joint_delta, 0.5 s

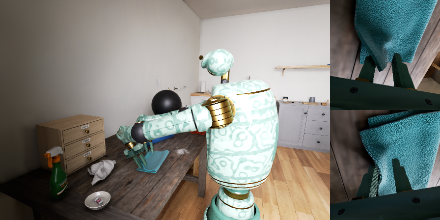R joints 74 4 -68 45 113 -118 153, 548 -63 32, -31 10 -95, -93 -26 27, 26. L joints 82 16 -93 57 139 -110 -7, 498 108 31, -47 -13 -87, -87 -11 49, 26. Torso joints 278. Base. Camera -23 922 539, 42 -89 -19, -91 -42 0

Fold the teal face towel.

R501524466611377572539500 L523519502559357590514500 B500500500
